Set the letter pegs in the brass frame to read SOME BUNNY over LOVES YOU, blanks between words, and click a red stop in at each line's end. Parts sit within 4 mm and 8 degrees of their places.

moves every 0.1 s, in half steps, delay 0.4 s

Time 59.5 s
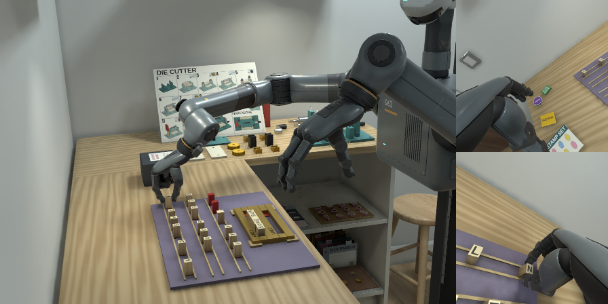C518 R454649606500600499400500508004t516531623i525560625m506544570r487540562e536589673 L536586473500600500596500528096t517513622i529394623m506393625r482393621e630591458

R556456474501500498500
R577478466
R588496463
R592502460
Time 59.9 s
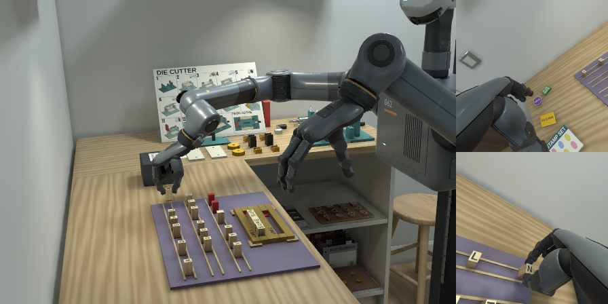C518 R456642605500600499400500508004t516531623i525560625m506544568r487541560e537587674 L536586473500600500596500528096t517513622i529394623m506393625r482393621e630591458

R592504460499500497500
R592502460
R592502460
R591502462
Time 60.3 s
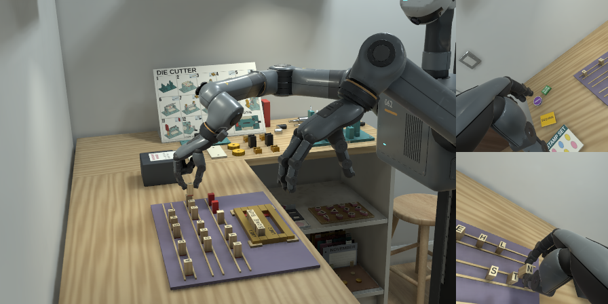C518 R473637598500600499400500508004t516531623i525560625m506544568r487541560e539583676 L536586473500600500596499528096t517513622i529394623m506393625r482393621e630591458

R583500464
R570500471
R554502478502498497500
R536502486
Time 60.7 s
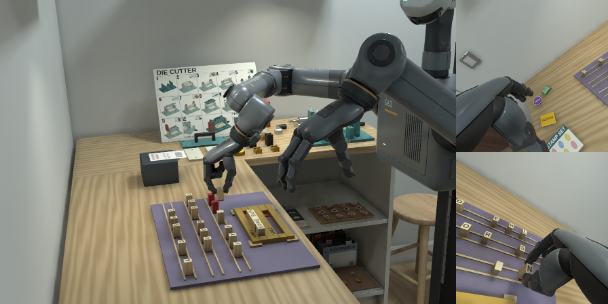C518 R493638589501600499400501508004t516531623i525560625m506544568r487541560e538583676 L536586473500600500596500528096t517513622i529394623m506393625r482393621e630591458

R521500491499500497500
hold
hold
hold
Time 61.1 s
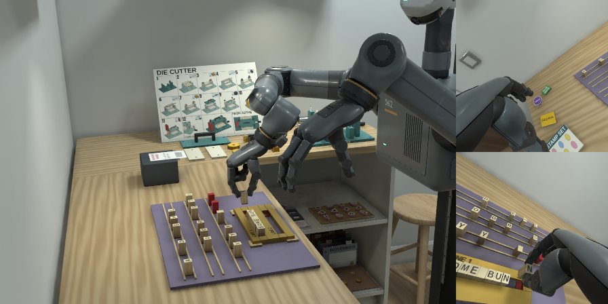C518 R507638584502600499400502507004t516531623i525560625m506544568r487541560e536584672 L536586473500600500596500528096t517513622i529394623m506393625r482393621e630591458

hold
R501520498501500503500
R501538498
R501540498499500502500
R500534500
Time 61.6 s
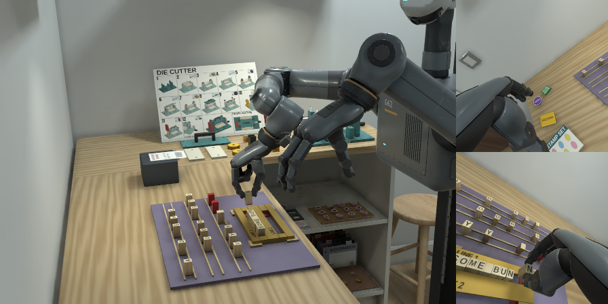C518 R509638583503600499400503508004t516531623i525560625m506544568r487541560e536584672 L536586473500600500596500528096t517513622i529394623m506393625r482393621e630591458

R501526498t503506499m500500499r500501499
R502520497t502504499i500496499
R502514497t500501500i500499500m500500501r500499500
R499510497t499500500i500501500m500500501r500499501
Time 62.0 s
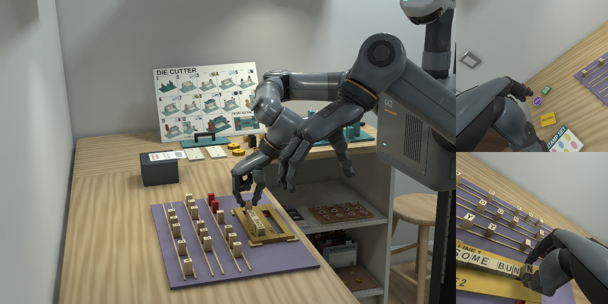C518 R509645583501600499400501508004t516531623i525560625m506544568r487541560e535587671 L536586473500600500596500528096t517513622i529394623m506393625r482393621e630591458

Rt499499500
Rt500498500i500502500
Rt500497500i500502500
Rt500496500i500503500
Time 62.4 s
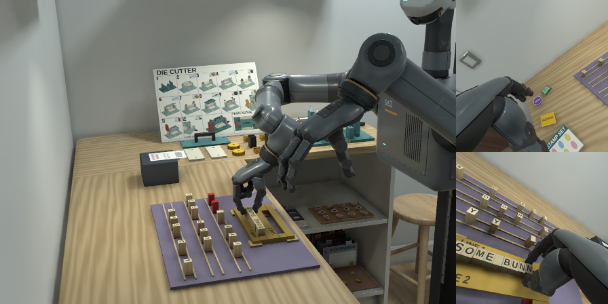C518 R509649582501600499400501508005t517531624i525560625m506544568r487541560e535589670 L536586473500600500596500528096t517513622i529394623m506393625r482393621e630591458

Rt500498500i500504500m500500503r500500503
Rm500500505r500499504
R502496501m500500505r500499504
R502478501t501499500i500501500m500500504r500500503
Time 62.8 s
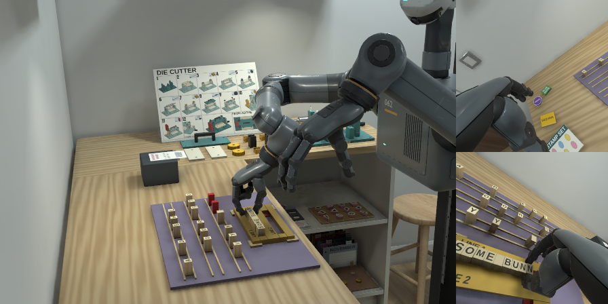C518 R509649582501600499400501508009t516528624i525563625m506544568r487541560e535589670 L536586473500600500596500528096t517513622i529394623m506393625r482393621e630591458

R499460495r500500502
R486462471
R473476446r500500501
R461490427502500501500
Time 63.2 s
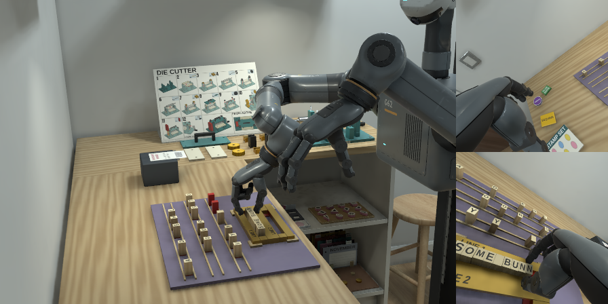C518 R509649582501600499400501508012t516527624i525566625m506544573r487540565e535589670 L536586473500600500596500528096t517513622i529394623m506393625r482393621e630591458

R458502421
R463506428 L501500498
R471504442
R480502459 L501498503
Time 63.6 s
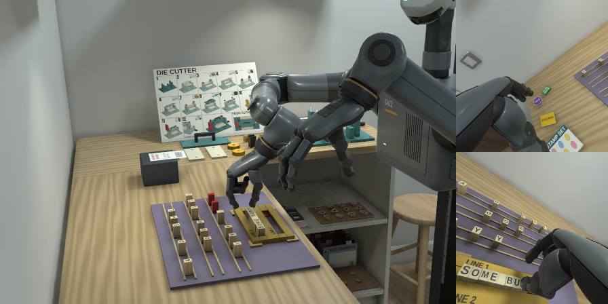C518 R505642574501600499400501508013t517526624i525566625m506544575r487540566e532587664 L536586474500600500596500528096t517513622i529394623m506393625r482393621e630591458

R487502474
R492502486
hold
hold
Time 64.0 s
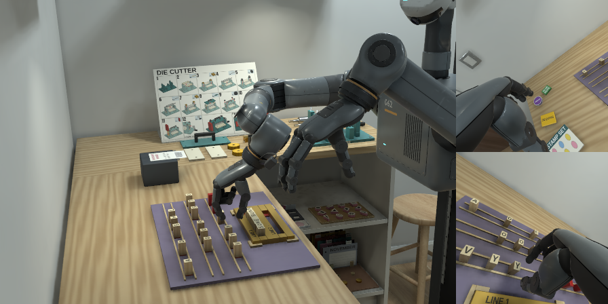C518 R497643559501600500400501508013t517526624i525567625m506544575r487540567e528589649 L536586473500600500596500528096t517513622i529394623m506393625r482393621e630591458

hold
R501512503500502500500e502516501
R502524501t500503500i500497500e502518501
R501526498500502500500t500505500i500495500 L500500500
R500520500i500495500
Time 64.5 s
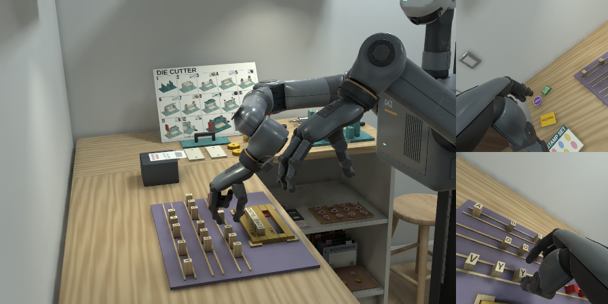C518 R496643557500600499400501508013t517526624i525567625m506544575r487540567e527589645 L536586473500600500596500528096t517513622i529394623m506393625r482393621e630591458

R500514500t500504500i500495500
R500508500t500504500i500495500
Rt500501500i500499500
Rt501504499i500495498m500500499r500500499
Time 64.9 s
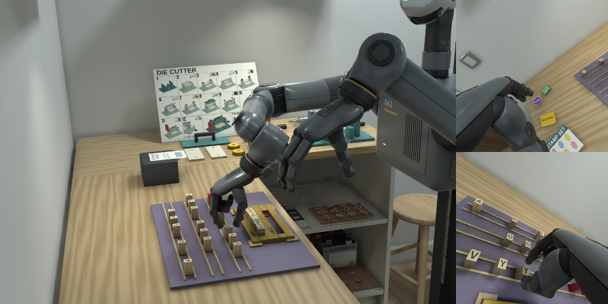C518 R496647557501600499400501509009t517528624i525564625m506544575r487540567e527592645 L536586473500600500596500528096t517513622i529394623m506393625r482393621e630591458

Rm500500497r500500497
Rt501506498i500493498
R500496500m500500497r500500497
R502476501m500500497r500500497
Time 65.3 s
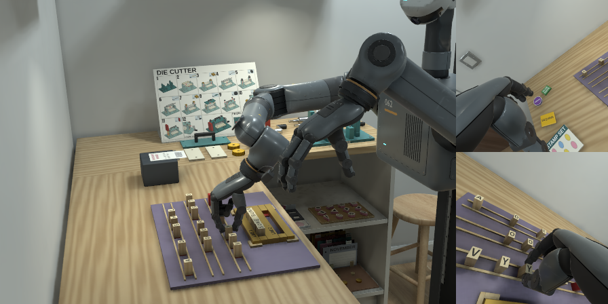C518 R496649557500600499400500509005t517531624i525561626m506544575r487540567e527593645 L536586473500600500596500528096t517513622i529394623m506393625r482393621e630591458

R503454506t501506499m500500497r500500497
R513446530
R525452558500498500500m500500498r500501498
R532472581
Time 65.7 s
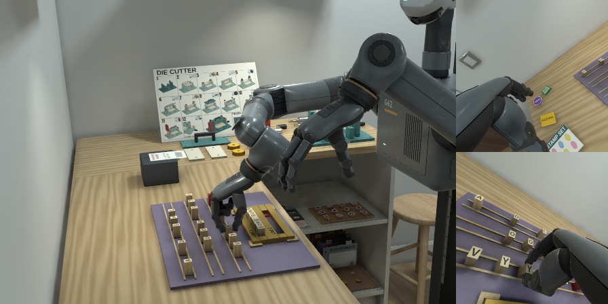C518 R496649557501600499400501509004t517531623i525560625m506544571r487540564e527593645 L536586473500600500596500528096t517513622i529394623m506393625r482393621e630591458

R538492595500498500500
R536502590
R530504572500498500500
R521504551
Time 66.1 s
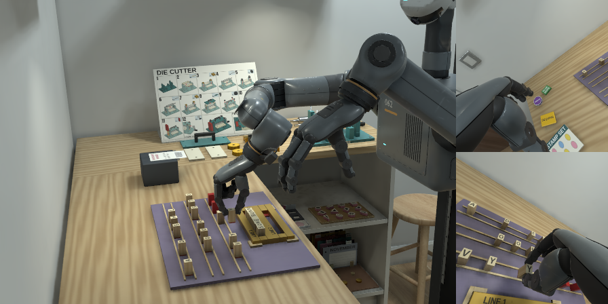C518 R499639563500600499400500509004t516531624i525560625m506544568r487541560e528588652 L536586473500600500596500528096t517513622i529394623m506393625r482393621e630591458

R515502534500498500500
R507500516
R501502505501500498500
hold
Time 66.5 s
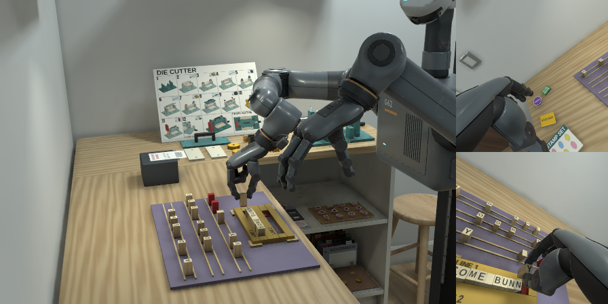C518 R506638582499600498400500507004t516531624i525560625m506544567r487541560e535584671 L536586474500600500596500528096t517513622i529394623m506393625r482393621e630591458

hold
hold
hold
R501514498500502500500
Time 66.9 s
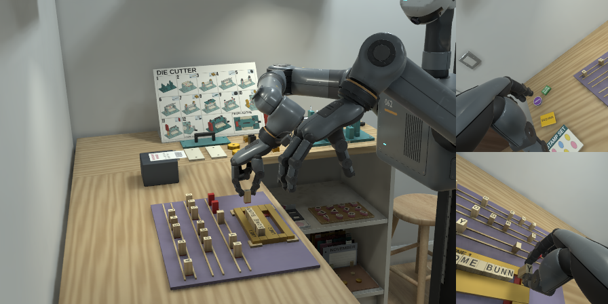C518 R508638586500600498400500506004t516531624i525560625m506544567r487541560e538583675 L536586473500600500596500528096t517513622i529394623m506393625r482393621e630591458

R500530500500506500500
R500536500
R501532498
R502526497
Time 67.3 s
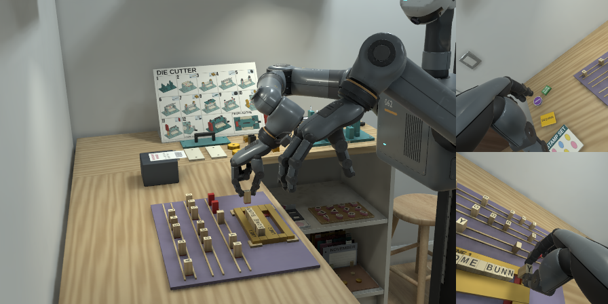C518 R508638586500600498400500507004t516531624i525560625m506544567r487541560e538583675 L536586473500600500596500528096t517513622i529394623m506393625r482393621e630591458

R502520497t502504499i500496499
R499514497t501501500i500499500
R498510499t500499500i500501500
R500506500t499499500
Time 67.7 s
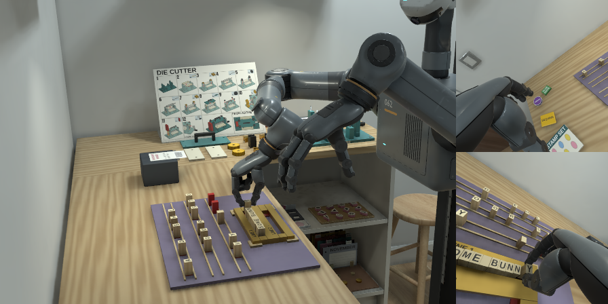C518 R508646586500600499400500509004t516531624i525560625m506544567r487541560e537586674 L536586473500600500596500528096t517513622i529394623m506393625r482393621e630591458

Rt499498500i500502500
Rt500498500i500502500
Rt500495500i500505500m500500501r500500501
Rt501497500m500500504r500499504
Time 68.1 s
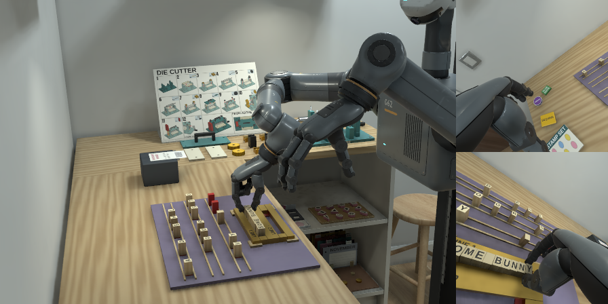C518 R508649585500600498400500509006t517530624i525561625m506544567r487541560e537588673 L536586473500600500596500528096t517513622i529394623m506393625r482393621e630591458

R500500500m500500505r500499505
R500498500m500500505r500499505
R500480500r500500503
R496462500m500500502r500500502
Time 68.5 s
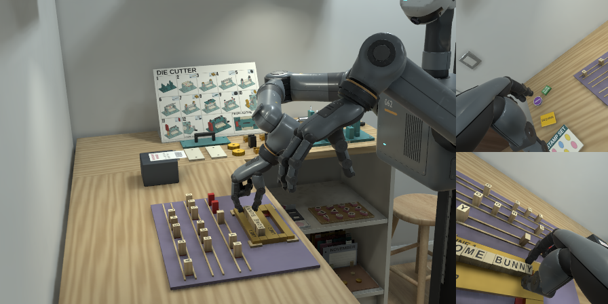C518 R508649585500600498400500509011t516527624i525565625m506544568r487541560e537588673 L536586473500600500596500528096t517513622i529394623m506393625r482393621e630591458

R469462498e499490502
R438476499m500500501e498498496
R416492498
R405500497500498500500
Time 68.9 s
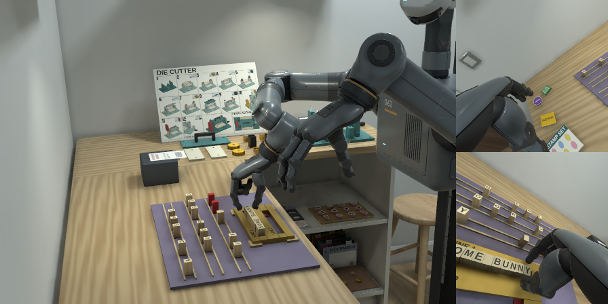C518 R508646585500600498400500509013t517526624i525566625m506544574r487540566e537587673 L536586473500600500596500528096t517513622i529394623m506393625r482393621e630591458

R402502495
R402502495
R406504495500498500500
R410504497
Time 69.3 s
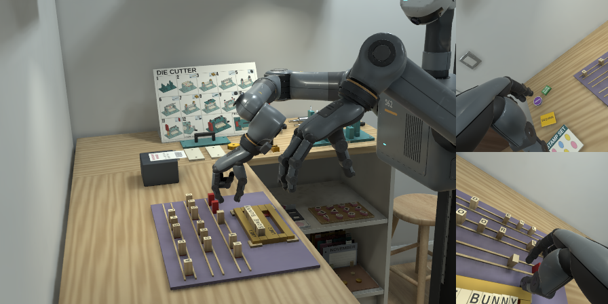C518 R494642585500600499400500509013t517526624i525566625m506544575r487540566e536586672 L536586473500600500596500528096t517513622i529394623m506393625r482393621e630591458

R420504498
R436502500
R456502500
R470502499
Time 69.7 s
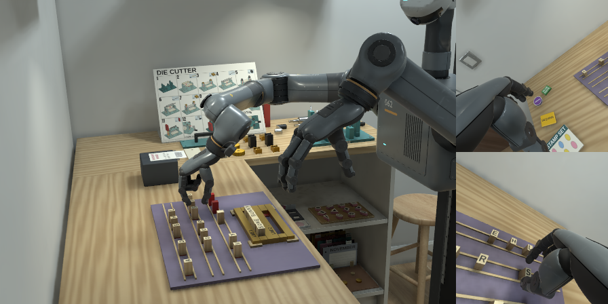C518 R473643584501600499400501508013t517526624i525566625m506544575r487540566e533587666 L536586473500600500596500528096t517513622i529394623m506393625r482393621e630591458

R484500500
hold
hold
R502500501500500500500
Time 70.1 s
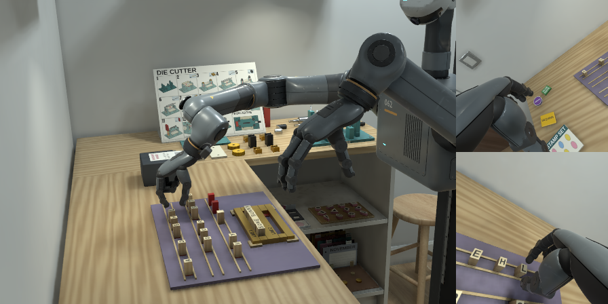C518 R460643584501600499400501508013t517526624i525566625m506544575r487540566e531589660 L536586473500600500596500528096t517513622i529394623m506393625r482393621e630591458

R501502498
R501512498
R501522498500498500500t500504500i500496500
R500524500t500506500i499494500
R500522500i499493500
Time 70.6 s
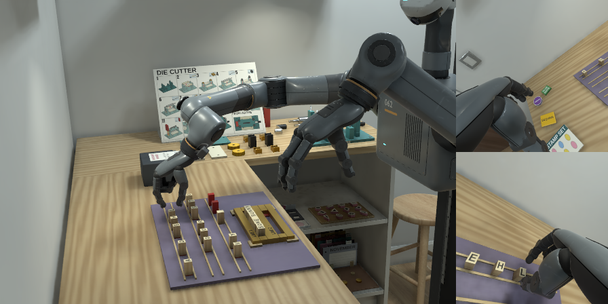C518 R459643584501600499400501507013t517526624i525566625m506544575r487540566e530589659 L536586473500600500596500528096t517513622i529394623m506393625r482393621e630591458

R500514500t500505500i499493500
R500508500t500501499i500497499
R500504500t501505498i500494497m500500499r500500499
Rt501506498m500500497r500500497
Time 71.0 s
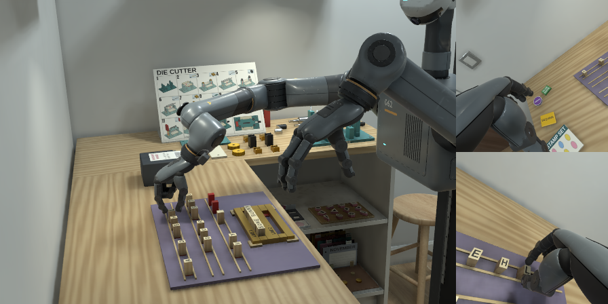C518 R459648583501600499400501507006t517530624i525562625m506544575r487540566e530590659 L536586473500600500596500528096t517513622i529394623m506393625r482393621e630591458

hold
Rm500500497r500500497
R500496500m500500497r500500497
R500478500m500500497
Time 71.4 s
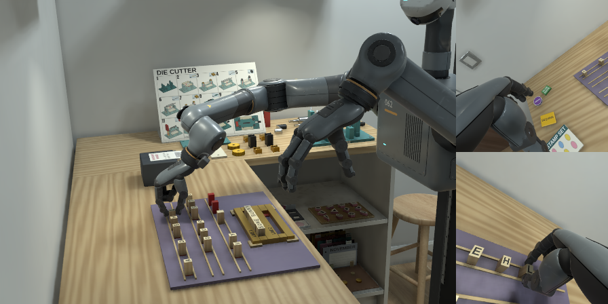C518 R459649583501600499400501507004t517531623i525559625m506544574r487540566e530591659 L536586473500600500596500528096t517513622i529394623m506393625r482393621e630591458

R504456500
R525444493m500500498r500501498
R547446483
R571468472
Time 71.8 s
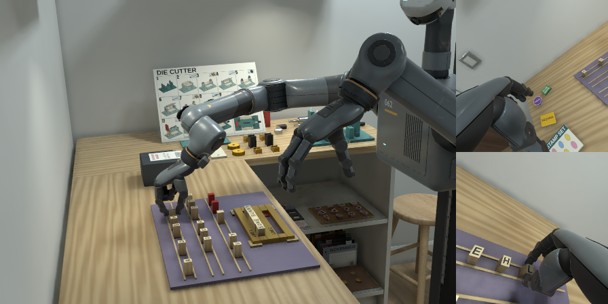C518 R459649583501600499400501507004t516531623i525559625m506544570r487540562e530591659 L536586473500600500596500528096t517513622i529394623m506393625r482393621e630591458

R589490466
R595502462e499504497
R595502462e497508489
R595502462
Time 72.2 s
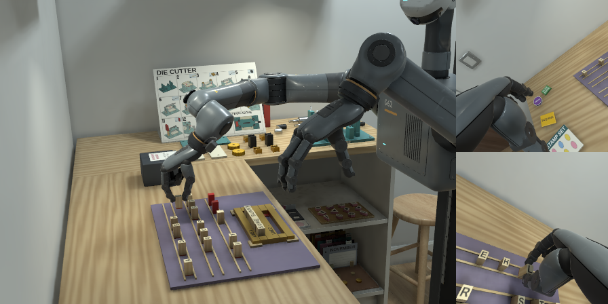C518 R466638581500600499400500507004t516531623i525559625m506544568r487541560e530587660 L536586473500600500596500528096t517513622i529394623m506393625r482393621e630591458

R595502462
R594502464
R596502465
R594502464
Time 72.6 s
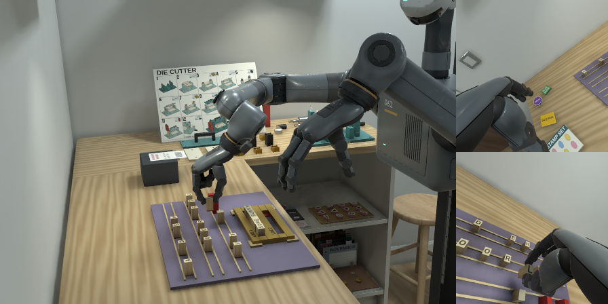C518 R487637573500600499400500507004t516531623i525559625m506544568r487541560e530586660 L536586473500600500596499528096t517513622i529394623m506393625r482393621e630591458

R592502465501498498500
R577502470
R565500475e493482457
R547500483e496474468
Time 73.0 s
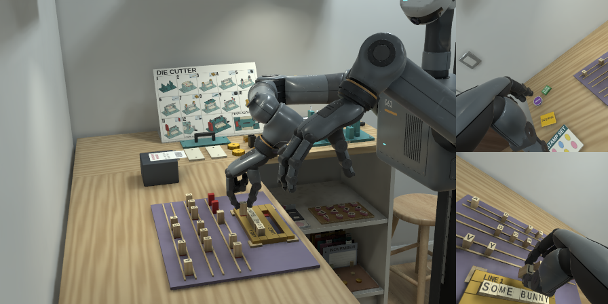C518 R508638565500600499400500507004t516531623i525559625m506544568r487541560e529587655 L536586473500600500596500528096t517513622i529394623m506393625r482393621e630591458

R529500489e496480479
R515502495
hold
hold
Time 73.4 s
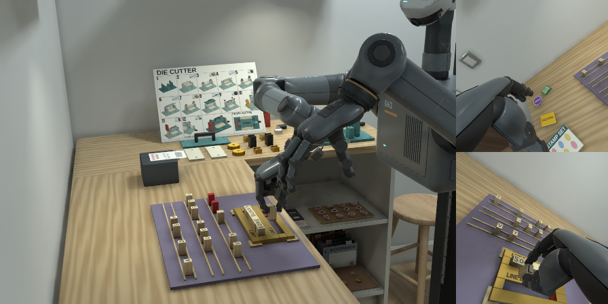C518 R524638559501600499400501506004t516531623i525559625m506544568r487541560e527586645 L536587473500600500596499528096t517513622i529394623m506393625r482393621e630592458

hold
R501516503
R502532501
R500536500 L500500500
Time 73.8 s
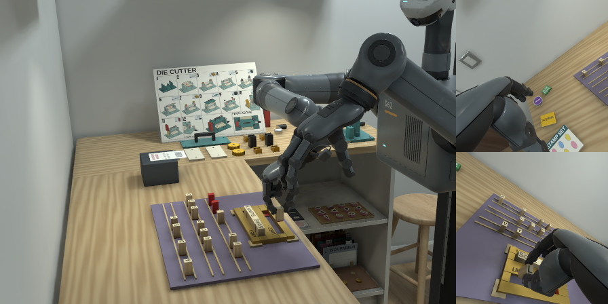C518 R527638558501600499400501506004t516531623i525559625m506544568r487541560e526584642 L536586473500600500596500528096t517513622i529394623m506393625r482393621e630591458

R501532498
R501528498
R502522497t502505499i500496499
R500512496t501502500i500499500
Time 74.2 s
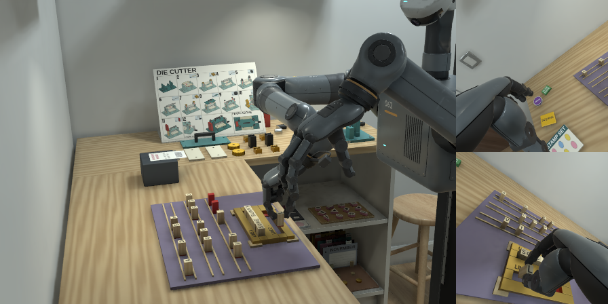C518 R527643558501600499400501506004t516531623i525559625m506544568r487541560e526585642 L536586473500600500596500528096t517513622i529394623m506393625r482393621e630591458

R501508498t500499500i500501500
R500504500t500498500i500501500
R500502500t500498500i500502500
Rt500498500
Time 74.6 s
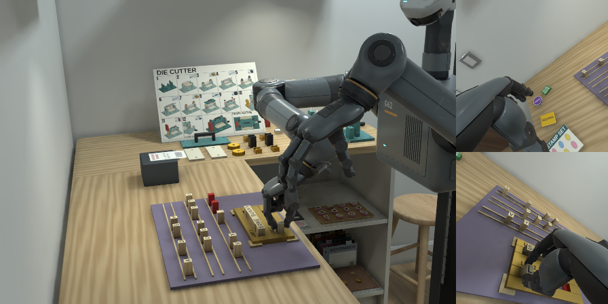C518 R527648557501600499400501506004t517531623i525560625m506544568r487541560e526588642 L536586473500600500596500528096t517513622i529394623m506393625r482393621e630591458

Rt500499500i500502500m500500501r500500501
Ri500502500m500500504r500499504
Rm500500505r500499505
R500496500t500498500i500503500m500500505r500500505
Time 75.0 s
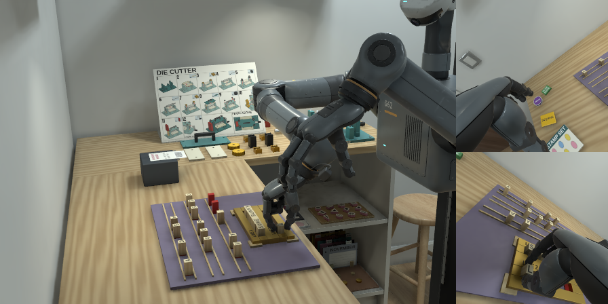C518 R527649557501600499400501506008t516529623i525562625m506544568r487541560e526588641 L536586473500600500596500528096t517513622i529394623m506393625r482393621e630591458

R500476500r500500503
R494456499m500500502r500500502
R462460490i500501500
R430478478502502501500
R408492468
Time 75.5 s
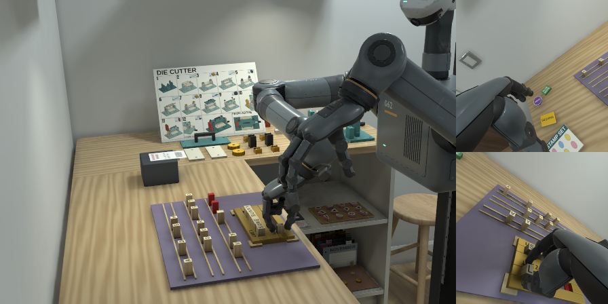C518 R527649557501600499400501506010t516528623i525565625m506544573r487540565e526588641 L536586473500600500596500528096t517513622i529394623m506393625r482393621e630591458

R398502465e499508481
R395506466
R402506467
R413506471
